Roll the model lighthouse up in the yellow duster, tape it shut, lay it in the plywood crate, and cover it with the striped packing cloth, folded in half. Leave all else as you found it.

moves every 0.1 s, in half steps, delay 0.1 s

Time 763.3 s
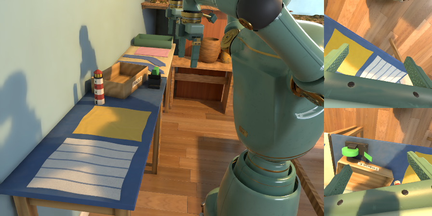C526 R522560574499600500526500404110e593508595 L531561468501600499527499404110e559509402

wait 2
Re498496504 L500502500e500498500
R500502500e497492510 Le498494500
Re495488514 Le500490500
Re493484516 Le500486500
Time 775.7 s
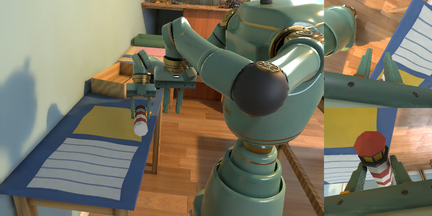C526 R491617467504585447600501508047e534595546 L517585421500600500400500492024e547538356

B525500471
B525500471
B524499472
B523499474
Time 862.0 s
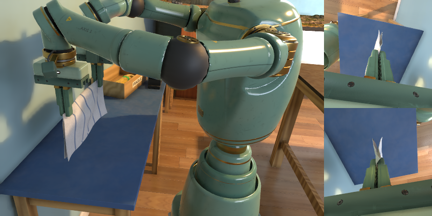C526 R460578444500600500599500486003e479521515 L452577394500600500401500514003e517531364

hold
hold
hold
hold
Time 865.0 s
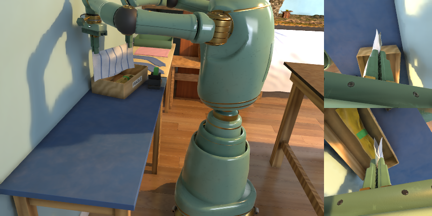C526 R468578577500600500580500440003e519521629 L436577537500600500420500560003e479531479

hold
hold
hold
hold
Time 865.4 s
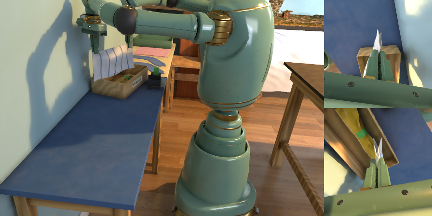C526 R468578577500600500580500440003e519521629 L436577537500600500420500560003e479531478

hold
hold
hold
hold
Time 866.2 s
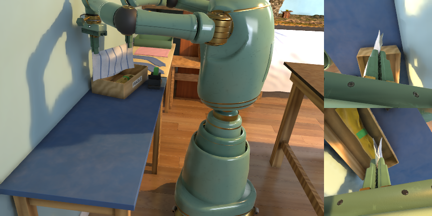C526 R468578577500600500580500440003e519521629 L436577537500600500420500560003e479531478

hold
R512500529500492500500 L521500523500492500500
R522500563500484500500 L545502549500484500500
R528502588500478498500 L561500570500478500500
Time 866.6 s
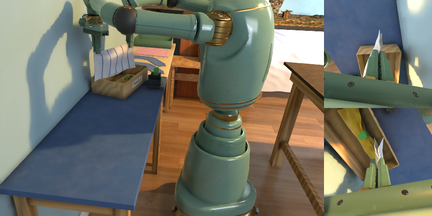C526 R469578581500600500583500444003e519521631 L439577540500600500417500556003e479530479

R532502598500476498500 L569500578500476500500
R532504600500474498500 L571502580500474500500
R532508598500474498500 L569508578500474500500
R528526586500478498500 L560528568500478500500
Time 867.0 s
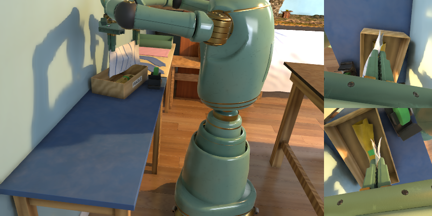C526 R476579602500600500591500460003e528523650 L454578556500600499408500540003e478527487

R522550567500484498500 L545550551502484500500
R512568537502490500500 L526570526502492498500
R503578514502496500500 L509580509
R492578504 L494580502
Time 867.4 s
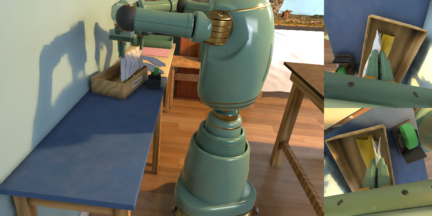C526 R479591614500600500595500469003e535532661 L462590565500600499405500531003e477531495

R484572505 L484572505
R473558510 L472558508
R463548512 L463548510
R459540513 L459540513
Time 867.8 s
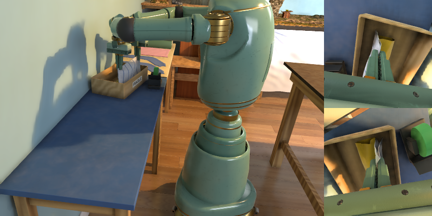C526 R475606616501600500595499469003e533542659 L457605567501600500405501531003e477541497

R457538513 L457538513500498502500
R457536513 L459538513
R459536513 L461538511
R463536510 L463538510
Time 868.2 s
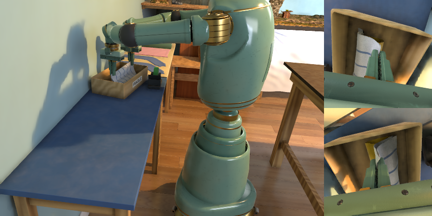C526 R465615619501600500595499469003e529548652 L448614570500600500405501530003e479548505

R467536510 L467536510
R470534508 L472534508
R476530508 L476530506
R486516503 L484518503
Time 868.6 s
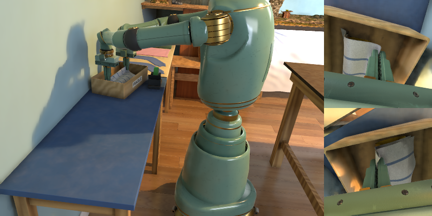C526 R459623621501600500595499469003e526553645 L441622572500600500405500530003e482553513

R496504500
hold
hold
R500498500
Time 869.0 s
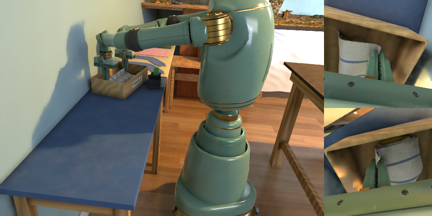C526 R457625621500600500595500469003e525555643 L440624573500600500405500530003e483554516

hold
hold
L502498502
hold
hold
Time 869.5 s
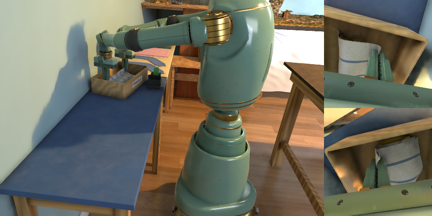C526 R457625621500600500595500469003e525555643 L440624573500600500405500530003e483554516

hold
R500498500500498500517 L500498500500500500517
hold
R502500500500500500500
hold
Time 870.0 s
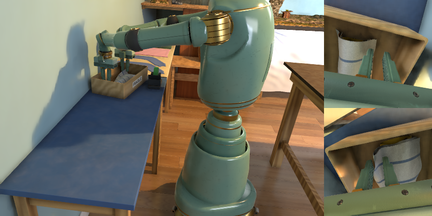C526 R457625621500600500595500470020e525555642 L440624573500600500405500530020e483554516

R498488500 L498488500
R490466503 L492468503
R490444503 L492444503
R498428500 L498426500
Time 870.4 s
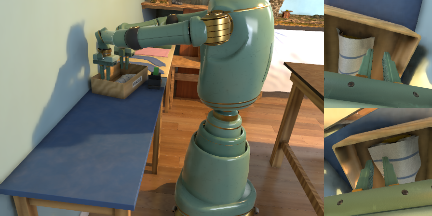C526 R456620622500600500595500470020e525553642 L439619573500600500405500530020e483553517

R516416497500500500508 L514416497500500500508
R536412494 L536412496e482448461
R558416492500500500522 L556416494500500500521
R576428491e538448562 L574426491
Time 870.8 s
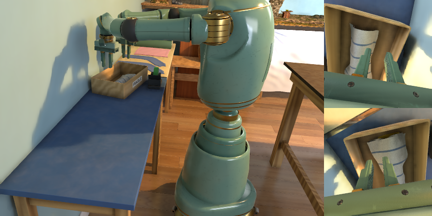C526 R460602621499600500595501470020e526544649 L443601573499600500405499530041e480544511

R578444491500500498530 L577440489500502498508
R566456492 L565456490
R544472493 L542472493
R522488497 L520488497
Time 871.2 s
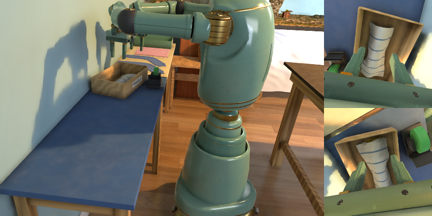C526 R475590619499600500595501470050e534535660 L458590571499600500405499531050e478535501

hold
hold
hold
hold
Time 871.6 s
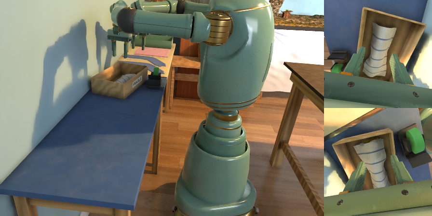C526 R476590619500600500595500470050e535534661 L459589570500600500405500531050e478533500

hold
hold
hold
hold
